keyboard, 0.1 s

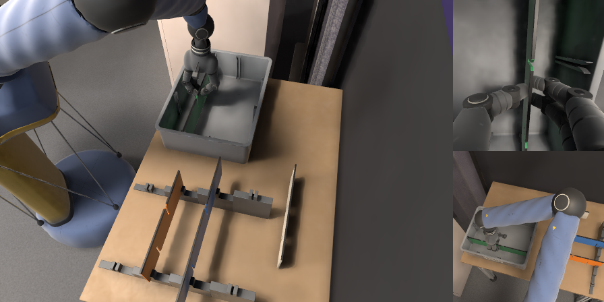R -105 828 805, -9 100 1, -97 -9 24, 0, tips 0 -10 174, 15 10 176, -15 10 176. Base. Camera 928, -1 83 55, 100 2 0

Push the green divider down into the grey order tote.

> f4
